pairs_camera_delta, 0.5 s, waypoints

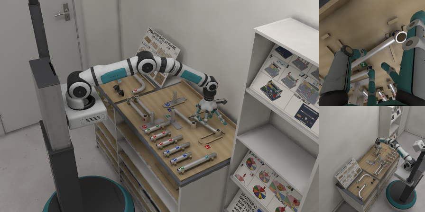R 281 76 2226, -1 80 60, -75 40 -53, 52, tips 0 -34 147, 111 -36 131, 20 28 146, -20 27 147, -113 -36 129. Base. Camera 1488, 1 -80 -60

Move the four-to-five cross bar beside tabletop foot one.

position x=-1 y=+11 z=+10 grip=-6 thumb thumb_x=+0 thumb_y=+4 thumb_z=+0 index index_x=+2 index_y=+0 index_z=-2 middle middle_x=-2 middle_y=-3 middle_z=+0 ring ring_x=+3 ring_y=-3 ring_z=+0 little little_x=+0 little_y=+0 little_z=+1 | base forward=+0 left=+0 turn_left=+0.0
